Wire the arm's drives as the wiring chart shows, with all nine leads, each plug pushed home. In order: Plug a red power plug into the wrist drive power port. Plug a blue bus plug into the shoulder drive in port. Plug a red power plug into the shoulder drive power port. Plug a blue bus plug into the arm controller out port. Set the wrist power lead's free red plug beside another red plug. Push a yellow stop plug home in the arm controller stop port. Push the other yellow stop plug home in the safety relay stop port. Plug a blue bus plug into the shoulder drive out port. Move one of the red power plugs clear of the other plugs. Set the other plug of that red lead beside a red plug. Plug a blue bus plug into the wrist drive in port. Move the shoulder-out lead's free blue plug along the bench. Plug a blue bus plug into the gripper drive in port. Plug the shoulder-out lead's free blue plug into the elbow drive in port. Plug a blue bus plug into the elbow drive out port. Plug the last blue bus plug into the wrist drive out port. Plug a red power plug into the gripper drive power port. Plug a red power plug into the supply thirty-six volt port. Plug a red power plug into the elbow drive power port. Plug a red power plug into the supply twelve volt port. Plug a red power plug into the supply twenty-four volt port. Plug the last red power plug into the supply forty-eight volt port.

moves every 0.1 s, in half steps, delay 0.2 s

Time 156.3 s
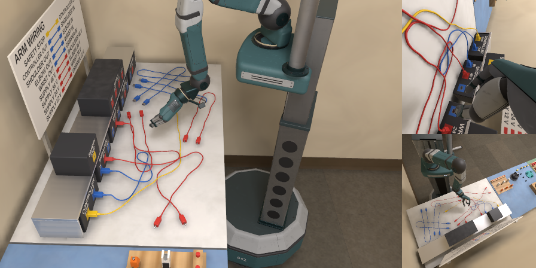C542 R460724521434569529460499408018t515524624i515570625m506544574e494596532

B464499501
B478499501
hold
hold
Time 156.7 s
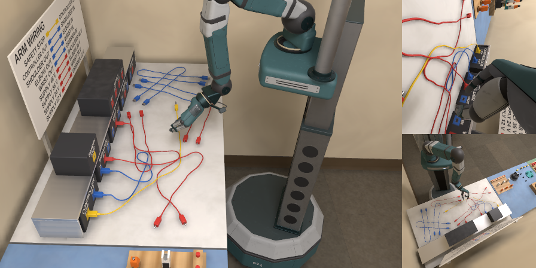C542 R478723514434569528460499408018t515524624i515570625m506544574e513596525

hold
hold
hold
hold
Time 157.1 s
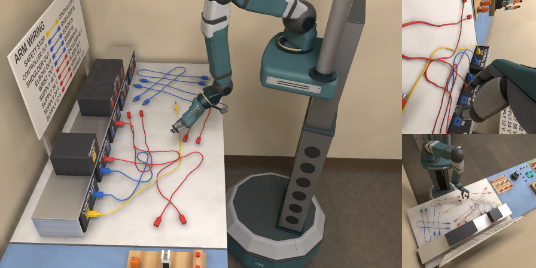C542 R478724514434569528460499408018t515524624i515570625m506544574e515596524

hold
hold
hold
R495504533493514493500 B500500500
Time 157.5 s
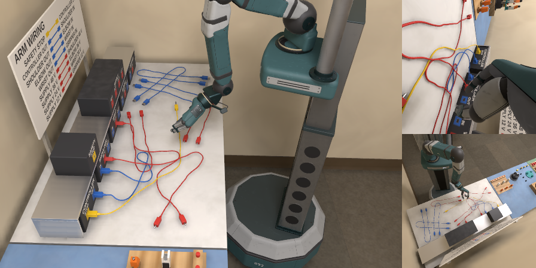C542 R478724514434569529460499408018t515524624i515570625m506544574e515596524

R489508567487530484500
R487512592482542481500
R485514603480546480500
R484514609478550479500
